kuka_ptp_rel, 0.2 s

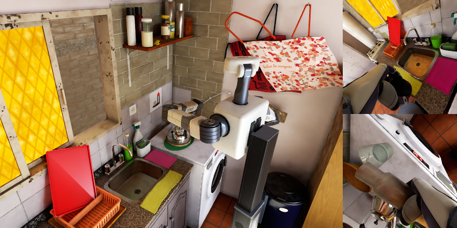R joints -12 57 -28 87 154 2 73, 490 -426 124, 96 26 1, 2 -7 -100, 14, tips 16 23 121, 20 57 123, 7 47 123, -12 53 120, -27 73 109. L joints 82 -7 -100 78 74 -115 163, 481 -50 315, 0 0 -100, -21 -98 0, 46, tips 15 -15 124, 21 -75 125, 5 -76 125, -13 -68 122, -28 -83 110. Torso joints 940. Base. Camera -470 1045 1211, 62 -64 -46, -71 -70 1

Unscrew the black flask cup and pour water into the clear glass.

R: PTP_REL {A1 -0.04, A2 0.63, A3 -0.06, A4 0.39, A5 2.87, A6 -0.44, A7 -1.60}
R: GRIP(0.5)
L: PTP_REL {A1 0.05, A2 0.00, A3 0.04, A4 0.02, A5 0.04, A6 -0.04, A7 0.00}
L: GRIP(30.7)
L: SET_ring({ring_x -0.1, ring_y -1.3, ring_z 0.1})
